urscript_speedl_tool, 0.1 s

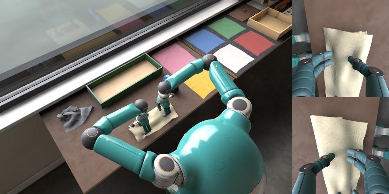R 84 1076 695, 0 100 0, 62 0 -79, 29, tips 0 -23 145, 12 24 147, -12 23 147. L -38 1081 580, 1 100 0, -61 1 79, 38, tips 0 28 145, 12 -28 147, -12 -28 147. Base. Camera 1119, -2 80 60, 100 2 0

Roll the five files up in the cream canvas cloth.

speedl(in_tool([0.003, -0.032, 0.000, 0.00, 0.00, 0.00]), a=5) # right
rq_move(187) # right
set_thumb([0.000, -0.010, 0.009]) # right
set_index([0.000, 0.000, 0.000]) # right
set_middle([0.000, 0.000, 0.000]) # right
speedl(in_tool([0.000, 0.030, -0.005, 0.00, 0.00, 0.00]), a=5) # left
rq_move(172) # left
set_thumb([0.000, 0.000, 0.000]) # left
set_index([0.000, 0.000, 0.000]) # left
set_middle([0.000, 0.000, 0.000]) # left
set_base([0.000, 0.000, 0.00])
